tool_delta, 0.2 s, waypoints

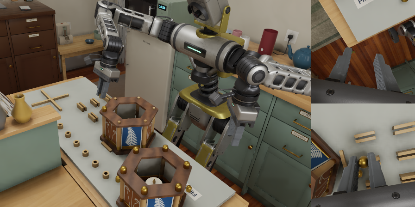R -168 606 1034, -19 97 -17, -66 0 75, 17. L 265 503 672, 0 100 0, -2 0 100, 38. Base. Camera 735, 4 52 85, 100 -8 0

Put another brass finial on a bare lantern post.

R510428445500500500491 L500500500 B500500500
